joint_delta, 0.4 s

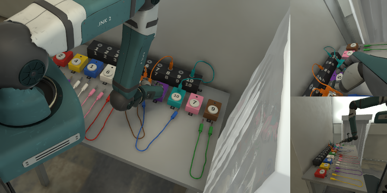R joints -14 84 111 -75 89, 538 152 861, 53 75 -39, 71 -65 -28, 12, tips 15 28 124, 15 66 125, 6 44 74. Torso joints 831. Base. Camera -12 -411 1653, 46 48 -75, 79 -60 9

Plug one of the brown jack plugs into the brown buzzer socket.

R484646391444596501t500500500i500500500m500500500 B500500500
